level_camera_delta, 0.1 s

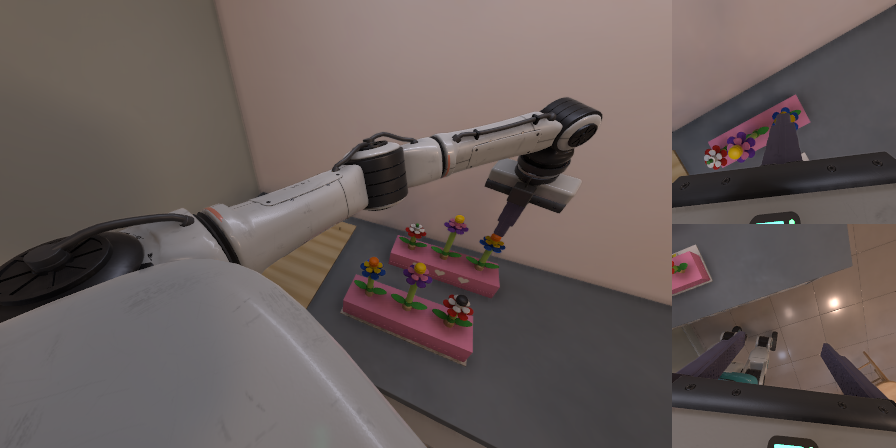R 385 212 -91, 0 100 0, 63 0 -78, 128. L 389 363 418, 17 97 18, 70 1 -71, 0. Base. Head 51 40. Camera 551, 0 64 77, 100 0 0

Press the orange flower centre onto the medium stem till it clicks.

R500500500 L498496497500500500500 B500500500
